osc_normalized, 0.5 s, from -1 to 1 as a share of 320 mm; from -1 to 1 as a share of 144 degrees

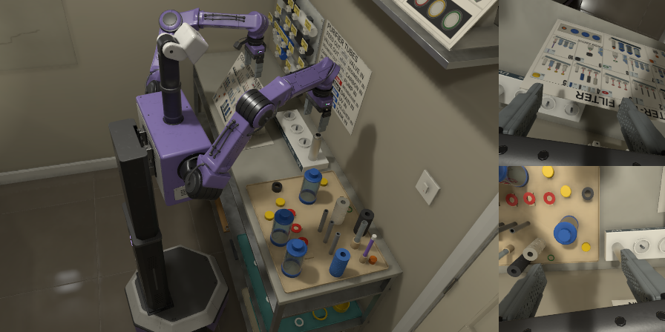R 550 -107 400, 0 0 -100, 0 100 0, 94. L 494 318 370, 0 0 -100, 0 100 0, 94. Base. Camera -220 -1071 1366, 33 62 -72, 91 -41 7

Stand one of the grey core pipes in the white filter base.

[-0.001, -0.002, 0.001, 0.000, 0.000, 0.000, -1.00, 0.002, -0.002, 0.000, 0.000, 0.000, 0.000, -1.00, 0.000, 0.000, -0.119]
